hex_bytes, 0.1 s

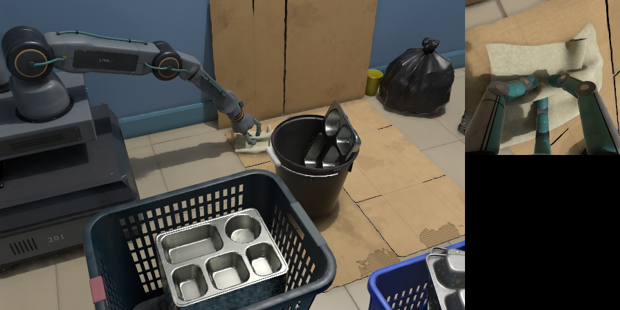R 86 1149 1425, 44 87 24, 79 -25 -56, 20, tips 0 -16 146, 16 9 147, -18 11 146. Camera 1173, 0 66 75, 100 0 0

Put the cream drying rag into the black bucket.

7F37F77FF800800800EBB8008148007EE7F6801800800800
